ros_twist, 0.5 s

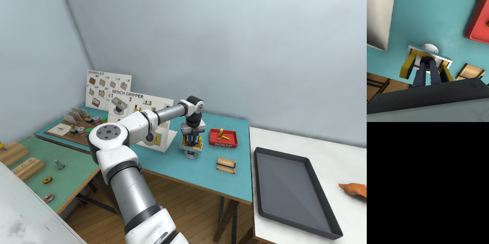R 731 255 945, 0 1 -100, 70 -72 -1, 12. Base. Camera 246 41 1480, 70 38 -61, 48 -88 0

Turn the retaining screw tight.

twist: {linear: {x: 0.000, y: 0.000, z: -0.001}, angular: {x: -0.01, y: 0.01, z: -1.98}}
gripper: {position: 0.000}
cmd_vel: {linear: {x: 0.000, y: 0.000}, angular: {z: 0.000}}
